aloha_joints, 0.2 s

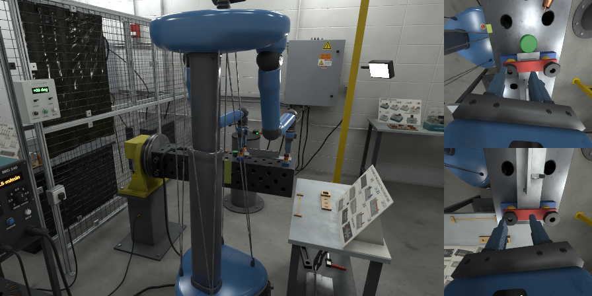R joints -1 8 94 0 -102 68, 489 -208 247, 0 0 -100, 92 40 1, 47. L joints -21 1 102 0 -104 -69, 416 84 247, 0 0 -100, 100 -1 0, 47. Torso joints 830. Base. Camera -1107 -709 791, 81 50 -31, 53 -85 1
[-0.373, 0.020, 1.788, -0.001, -1.810, -1.207, 0.50, -0.017, 0.147, 1.634, 0.003, -1.776, 1.180, 0.50, 0.830, 0.000, 0.000, 0.000]

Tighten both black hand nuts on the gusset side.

[-0.347, 0.058, 1.746, 0.000, -1.806, -0.752, 0.50, -0.024, 0.194, 1.575, 0.005, -1.766, 0.707, 0.50, 0.830, 0.000, 0.000, 0.000]
